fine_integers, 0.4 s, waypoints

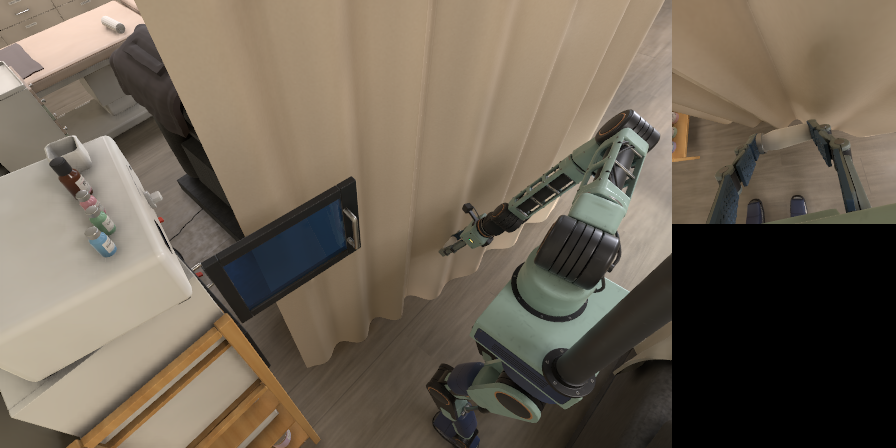R 366 -211 639, 49 10 -87, 9 -99 -6, 73. Camera 12 549 1835, 48 -37 -80, -70 -71 -9
36579,-21090,63854,-29570,-1126,-7760,7279

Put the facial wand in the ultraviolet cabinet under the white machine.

39010,-8609,72274,-26596,-6368,-9086,6372
